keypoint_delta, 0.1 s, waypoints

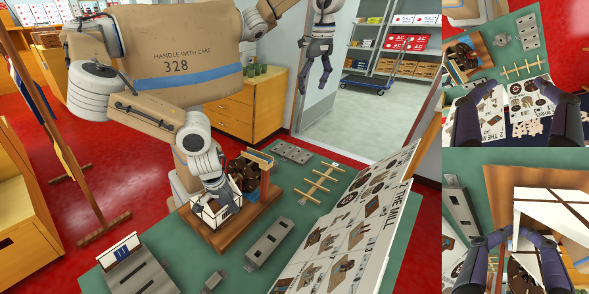R -3 509 442, 20 95 23, -71 -2 70, 2, tips 0 -10 145, 0 9 146. L 286 235 690, 0 100 0, 87 0 49, 66, tips 0 42 146, 0 -41 146. Base. Camera 597, -2 55 84, 100 4 0

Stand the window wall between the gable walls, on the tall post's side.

R501500500506502491491502506t500494501i500506501 L500500500505500502496500500t500500500i500500500
